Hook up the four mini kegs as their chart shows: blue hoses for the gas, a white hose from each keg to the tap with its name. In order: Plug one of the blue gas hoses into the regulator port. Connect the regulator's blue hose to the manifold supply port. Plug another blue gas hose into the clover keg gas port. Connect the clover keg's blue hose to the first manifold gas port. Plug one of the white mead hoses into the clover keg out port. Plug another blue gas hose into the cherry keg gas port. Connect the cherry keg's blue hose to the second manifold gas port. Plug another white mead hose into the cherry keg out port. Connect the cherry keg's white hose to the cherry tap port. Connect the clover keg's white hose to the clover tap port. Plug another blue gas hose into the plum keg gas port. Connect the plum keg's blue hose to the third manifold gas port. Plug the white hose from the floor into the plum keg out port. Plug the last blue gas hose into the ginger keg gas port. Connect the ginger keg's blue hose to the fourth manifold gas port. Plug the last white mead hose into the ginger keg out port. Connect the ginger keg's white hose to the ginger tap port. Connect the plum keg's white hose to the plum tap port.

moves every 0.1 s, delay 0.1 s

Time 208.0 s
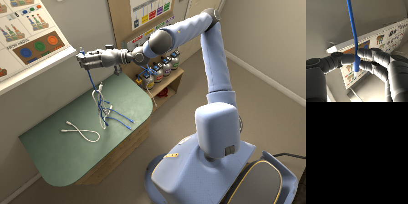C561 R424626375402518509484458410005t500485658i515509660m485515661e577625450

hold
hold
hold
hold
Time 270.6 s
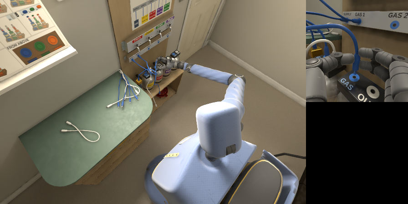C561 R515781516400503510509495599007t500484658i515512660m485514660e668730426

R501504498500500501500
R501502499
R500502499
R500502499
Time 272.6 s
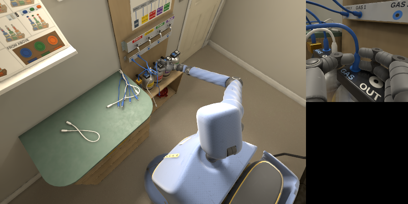C561 R515788516400501510510495599007t500484658i515512660m485514660e665735425

R501505498
R500502498
R500501498t500511493i500491494m500490494
Rt500500499i500503498m500501498
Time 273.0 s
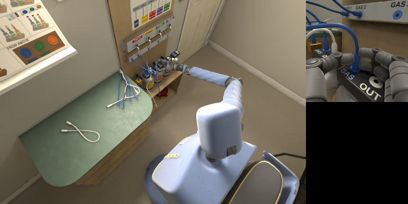C561 R515787516400501510510495599007t500484658i515512660m485514660e666735425

Rt500492502i500511500m500509500
Rt500491502i500511500m500510500
Rt500491502i500510501
Rt500497499i500504500m500506500
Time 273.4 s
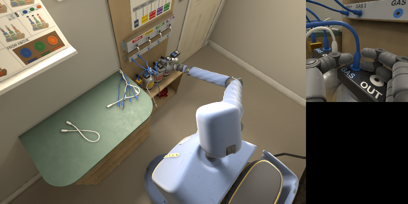C561 R515788516400501510510495599023t500476659i515522660m485522660e666735425

Rt500500499i500501500
R501498499
R504497498m500499500
R509496498
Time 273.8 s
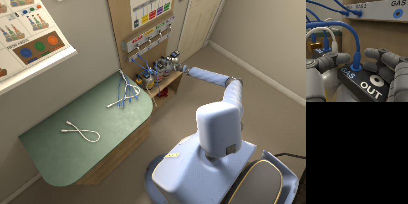C561 R515788516400501510510495599028t500475659i515524660m485526660e666735425

R517494497m500498500
R525492496t500498500i500501500m500501500
R536488495501499498500
R546484495502497497500e524466497
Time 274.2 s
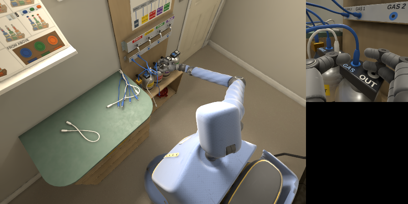C561 R522787516400501510510495599027t500475659i515524660m485524660e671732423

R555480495503496496500i500501500
R559480493505496495500
R556488487510495492500
R547498482518495489500
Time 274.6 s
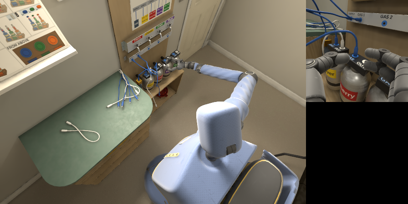C561 R543781514400507506506491599030t500473659i515525660m485526660e683713422

R535514473528494486500
R525526465536493484500
R517534462540492482500
R513535462540491482500
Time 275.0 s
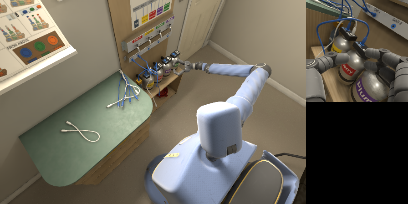C561 R559786504403523505494455589030t500473659i515526660m485526660e689691421

R512536462539489481500
R511536463539487481500
R510535465538485481500
R507533469537483482500
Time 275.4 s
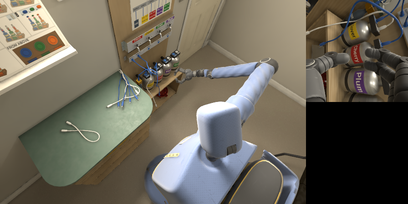C561 R565802490410541511468418548030t500473659i515526660m485526660e691680421

R506530474536480483500
R503529479536477484500
R501527484536475486500
R500526486535473487500
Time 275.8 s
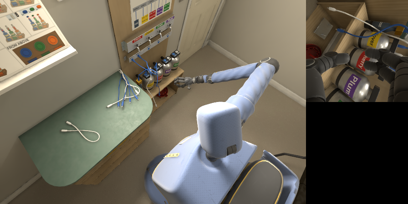C561 R568818478418555514443420481030t500473659i515526660m485526660e691682421

R500525487534472487500
R500525487534471487500
R500526488534471487500
R499525488532471488500
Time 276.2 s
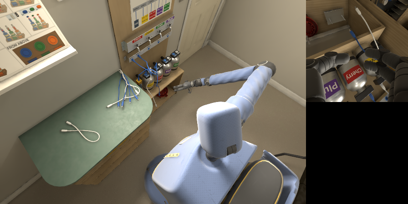C561 R568829473422562511452453426030t500473659i515526660m485526660e691690420

R499524488530471489500
R500519490525475491500
R500513493518483493500
R500506496510490496500
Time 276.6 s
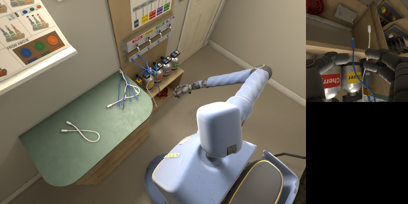C561 R568839469427567509482493402030t500473659i515526660m485526660e690696420

R499502497504496498500
hold
R500498498500500500500
hold
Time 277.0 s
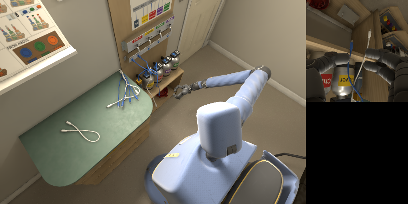C561 R568841469428568509487500401030t500473659i515526660m485526660e690697420

hold
R490502501502505504500
R478505504505510510500
R466510505508516516500
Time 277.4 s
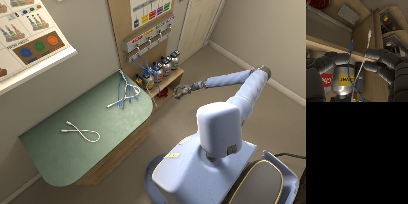C561 R565842469426565513483500401030t500473659i515526660m485526660e690702419

R459511508510520520500e491567485
R456512508511522521500e482577485
R456510509511522521500t500502500i500498500m500498500e472580487
R456511508510521520500t500502499i500498499e464581487
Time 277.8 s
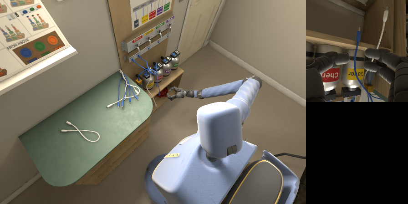C561 R551845473418545537461504408030t500473659i515526660m485526660e687721415

R457510510510520518500t500502500i500498500e456578488
R463508513507514513500t500502499i500498499e460561491
R471506515504508507500t500500501i500499500e469540495
R480503515502504503500
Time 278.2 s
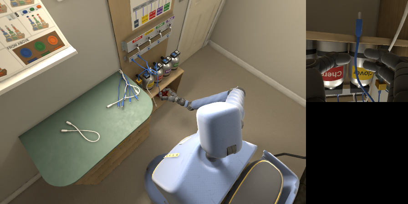C561 R533849479423519561438500422026t500475658i515523660m485524660e669752410

R485502510t500501500i500498500m500498500
R492500506t500505500i500496500m500495500
Ri500496500
Rt500504500i500496500m500495500
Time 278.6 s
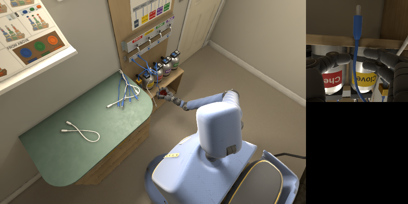C561 R527851482424517563436500423021t500478659i515521660m485521660e666756410

Rt500503500i500496500m500495500
Rt500503500i500496500m500495500
Rt500503500i500496500m500495500
Rt500504500i500496500m500495500
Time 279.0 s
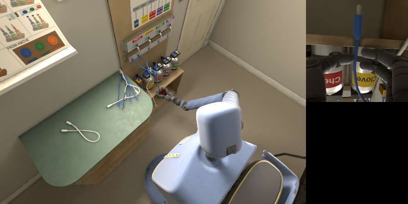C561 R527851482424517563436500423013t500481659i515517660m485516660e666756410

Rt500504500i500496501m500495501
Rt500504499i500496500m500495500
Rt500504500i500495500m500495500
Rt500502499i500495500m500494499
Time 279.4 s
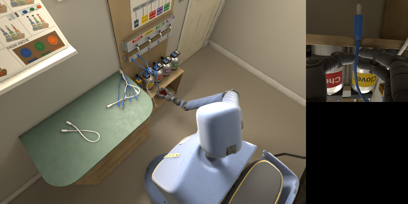C561 R527851482424517563436500423005t500485659i515512660m485511661e666756410

Rt500500499i500495500m500494499
Rt500502498i500499499m500498498
Rt500506497i500497498m500497497
Rt500510495i500495497m500494496
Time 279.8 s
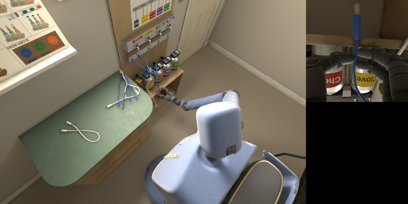C561 R527851482424517563436500423004t500483660i515511661m485509661e666756410

Rt500512494i500492496m500491495
hold
hold
hold
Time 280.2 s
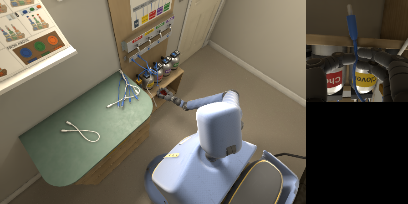C561 R527851482424517563436500423000t500486659i515510660m485509660e666756410

hold
R507496492
R515496485
R519503481499499498500
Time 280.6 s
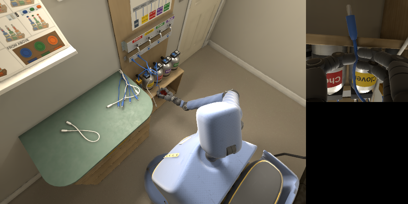C561 R528850482424517563436500423000t500486659i515510660m485509660e667755410

R518512481498499497500
R516522482496500495500
R515531483495500494500
R513534484494500493500
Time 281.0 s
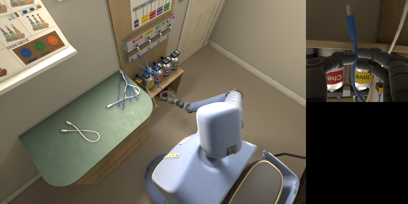C561 R537857474425524562437500423000t500486659i515510660m485509660e671753408

R513535483494500493500
R513534484493500492500e499502500
R514534484493500492500e498502500
R513533485494500492500e497504499
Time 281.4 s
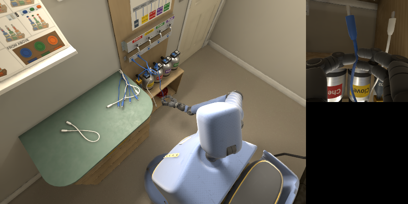C561 R542873467428537559437500423000t500487659i515510660m485509660e671755407

R511530485494500493500e497505498
R502512496496500495500
R494494507
R486479515
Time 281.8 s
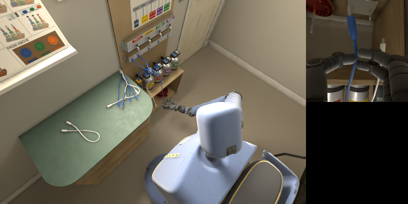C561 R545882463431546556437500423000t500487659i515510660m485509660e671755406

R481472518
R481471519
R485475516
R491485509t500504496i500499498m500498497
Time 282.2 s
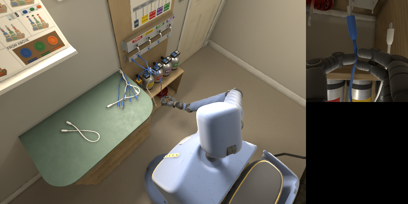C561 R538872471432547556437500423000t500487659i515510660m485509660e670750411

R496493503t500494499i500509500m500508499
R499498499t500487500i500515501m500516500
R500498500500500500500t500487501i500515501m500516501
Ri500509500
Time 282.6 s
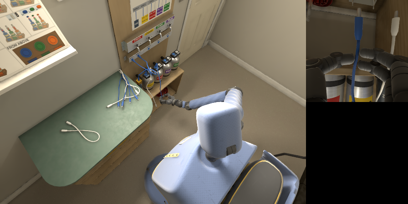C561 R536870473432547556437500423019t500478658i515520660m485519660e670749412

R500498499t500497500m500504500
hold
hold
hold
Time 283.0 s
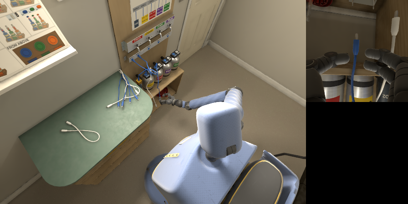C561 R536870473432547556437500423031t500473659i515526660m485526660e670749412

R501498499
R504495496
R507490493
R512485489
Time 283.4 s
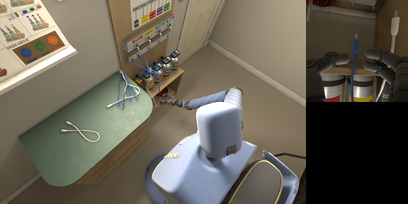C561 R537869472432547556437500423031t500473659i515526660m485526660e671749412

R516482487500499500500
R519484491499493499500
R520489498498487497500
R517494505497484496500
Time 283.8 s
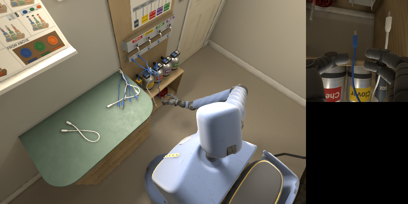C561 R544863468429548551441500419031t500473659i515526660m485526660e678737414

R513498506497484496500
R507499505498489498500
R503499502499495499500
hold
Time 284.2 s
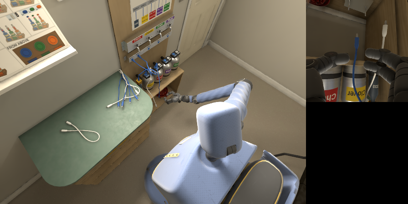C561 R548863470424553538456500410031t500473659i515526660m485526660e679730417

hold
R500498499
hold
R496502501
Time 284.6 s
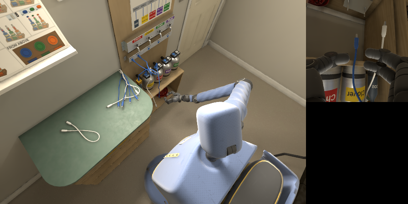C561 R548863470423553536457500410031t500473659i515526660m485526660e679730417

R490509506500500498500
R484515509500500497500
R483517509500500497500e483519504
R487513506
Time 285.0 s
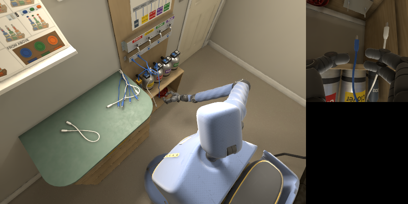C561 R545866472424554536457501410031t500473659i515526660m485526660e676734418

R494505503
R499500500500500499500
hold
hold
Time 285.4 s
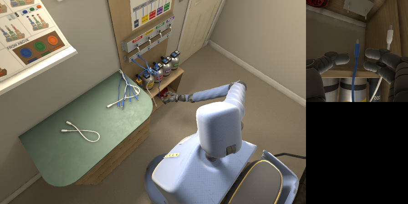C561 R541870474425556536457502410031t500473659i515526660m485526660e672737419

R496500501t500501500i500499500m500499500
R492502503
R487505506
R484507508i500499500
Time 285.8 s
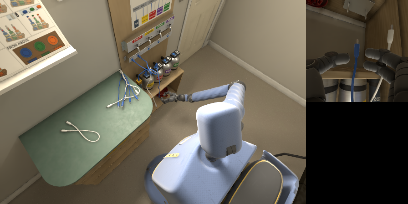C561 R539871475425556536457502410029t500473659i515525660m485525660e670740419

R482508509
R481508508
R486506507501501500500
R490504504
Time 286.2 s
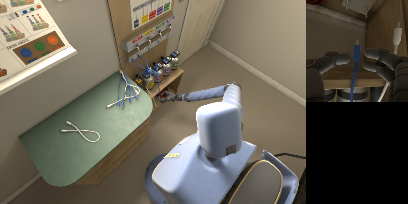C561 R531875479425556536457502409029t500474659i515525660m485525660e664746419

R495501503
Rt500504500i500496500m500496500
Rt500505500i500495500m500495500
Rm500495500
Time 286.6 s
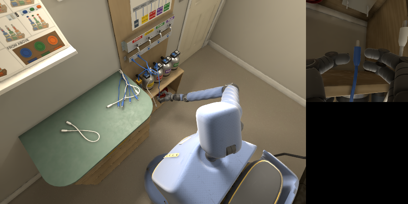C561 R530877480426556537457502410027t500474659i515524660m485524660e663747419

Rt500503500i500495500m500495500
Rt500503500i500495500m500495500
Rt500503500i500495500m500495500
Rt500504500i500495500m500495500
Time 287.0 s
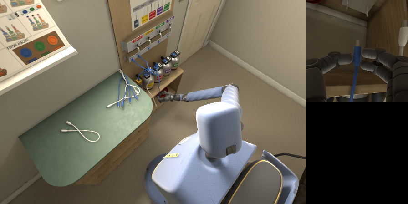C561 R530877480426556537457502410015t500480659i515517660m485517660e663747419

Rt500504500i500495500m500495500
Rt500499500i500500501m500495500
Rt500502497i500498498m500497498
Rt500510494i500492495m500493495
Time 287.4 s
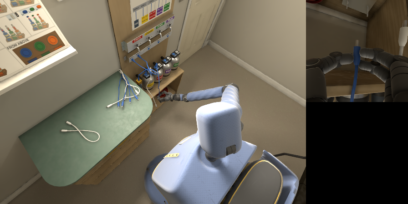C561 R530877480426556537457502410010t500481660i515514661m485513661e663747419

Rt500516491i500488493m500490493
Rt500512494i500491495m500492495
Rt500512494i500489495m500490495
hold
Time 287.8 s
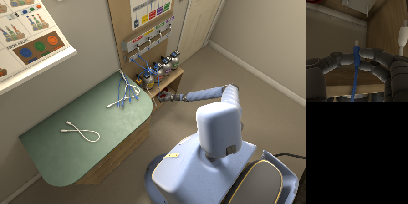C561 R530877480426556537457502410008t500483658i515514660m485512660e663747419

hold
hold
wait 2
R504496497
R508492495
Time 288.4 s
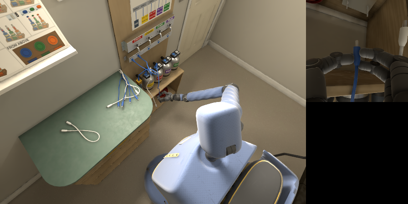C561 R530876480426556537457502410008t500483658i515514660m485513660e664747419

R516487491
R522481489501499500500
R528474489503495500500t500513493i500488494m500489494
R531467493506490500500
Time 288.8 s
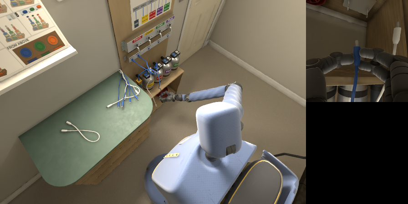C561 R536872477426556537457503410008t500483658i515514660m485513660e669742419

R534460496509485499500t500515492i500486493m500487494
R535454499512481500500t500516490i500485491m500486492
R536450502514479501500t500517490i500484491m500485492
R535449504516478502500
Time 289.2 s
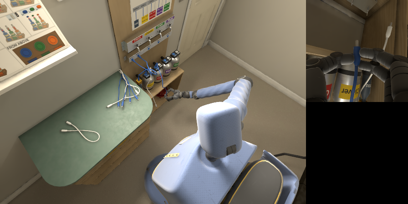C561 R551854475419552528478517404007t500483658i515514661m485512660e682718421

R530446507517478503500
R525444510517479504500
R518441514517481504500
R513438517517482505500
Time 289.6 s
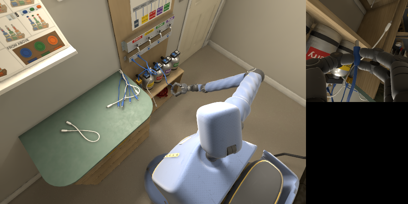C561 R563832478411544514505539408007t500484658i515514661m485512660e687700421

R509436519517483507500
R508436520517483508500
R508436520518484508500
R507436520519485509500
